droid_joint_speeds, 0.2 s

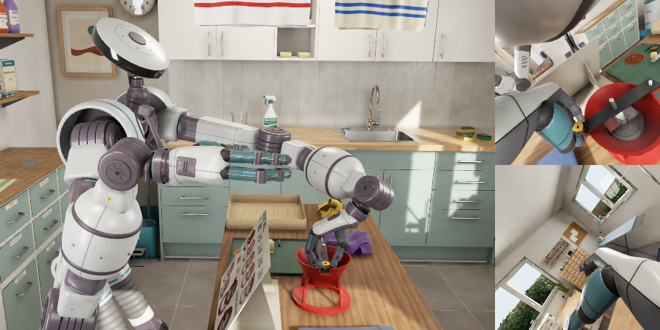R joints 26 43 52 123 66 -68 79, 549 -599 1394, 79 61 -6, 61 -79 3, 119, tips 21 -14 152, 30 130 154, 6 130 155. L joints 101 -5 -91 45 115 -107 -126, 701 -169 982, -1 -1 -100, 100 1 -1, 20, tips 22 -37 153, 34 -77 155, 9 -77 154. Torso joints 511. Base. Camera 640 -1474 1612, -13 96 -26, 99 13 1

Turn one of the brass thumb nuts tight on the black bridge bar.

[0.00, 0.00, 0.00, 0.00, 0.00, 0.00, 0.00, 0.00, 0.000, 0.000, 0.000, 0.000, 0.000, 0.000, 0.000, 0.000, 0.000, -0.05, 0.12, 0.11, 0.11, 0.08, 0.17, 0.44, 0.82, 0.001, 0.006, 0.001, 0.002, -0.005, 0.002, 0.000, 0.000, 0.000, 0.000, 0.000, 0.000, 0.00]
